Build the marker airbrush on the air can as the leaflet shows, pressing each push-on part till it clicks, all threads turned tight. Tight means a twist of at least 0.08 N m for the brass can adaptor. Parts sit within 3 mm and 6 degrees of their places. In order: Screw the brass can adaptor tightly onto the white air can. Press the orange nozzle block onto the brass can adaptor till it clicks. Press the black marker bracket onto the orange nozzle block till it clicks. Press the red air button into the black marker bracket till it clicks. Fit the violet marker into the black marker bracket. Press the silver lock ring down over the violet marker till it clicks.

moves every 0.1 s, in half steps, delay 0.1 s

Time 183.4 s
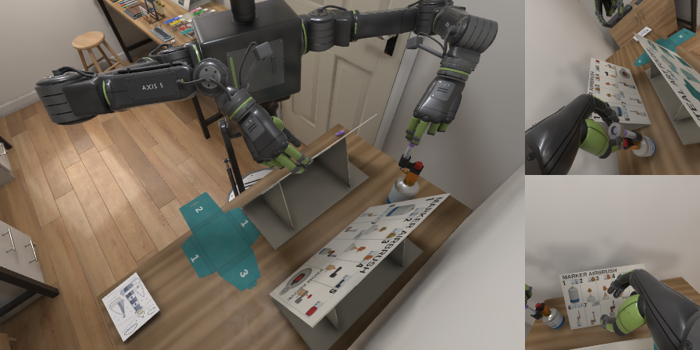C552 R506608346563577514522499402040t515519624i524574625m506574625r490540566l479539560e394577364 L581628373505600497561500579024t515475625i523437625m506436626r490458556l478458551e610602462

hold
L496500502499500502500
L496502502
L496508502
L498512503
L499524502
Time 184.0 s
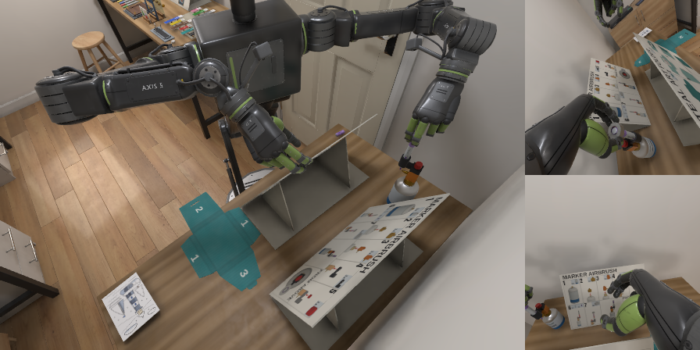C552 R506608346563577514522499402040t515519624i524574625m506574625r490540566l479539560e394577364 L581630373504600496561501579023t515475625i523437625m506436626r490457556l478458551e610602462

L497534501
L496544502
L498548503
L499544502
L497534501
